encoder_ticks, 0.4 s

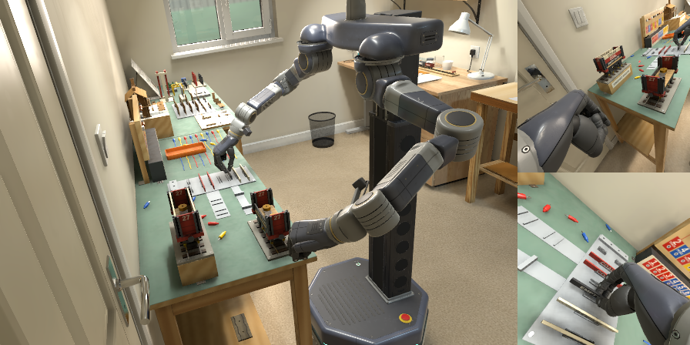R joints 80 62 -112 105 31 -50 45, 460 -283 47, 0 0 -100, 100 0 0, 0, tips 15 38 124, 24 53 126, 6 54 125, -10 40 65, -21 39 58. L joints 89 76 -96 60 135 -72 -68, 432 468 146, 2 -39 -92, -84 49 -23, 0, tips 21 -44 81, 17 -48 125, 6 -44 74, -10 -40 66, -22 -39 60. Torso joints 616. Base. Camera 692 1175 719, -22 -87 -43, -95 29 -11
2961,2750,779,3244,2398,1480,2561,0,15,38,124,24,53,126,6,54,125,-10,40,65,-21,39,58,3055,2912,958,2733,3588,1230,1273,0,21,-44,81,17,-48,125,6,-44,74,-10,-40,66,-22,-39,60,616,0,0,2048

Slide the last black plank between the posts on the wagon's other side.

2856,2750,843,3357,2362,1302,2672,0,16,49,120,23,47,124,6,48,123,-10,40,60,-20,39,54,3055,2913,958,2732,3588,1230,1273,0,21,-44,81,17,-48,125,6,-44,74,-10,-40,66,-22,-39,60,615,0,0,2048
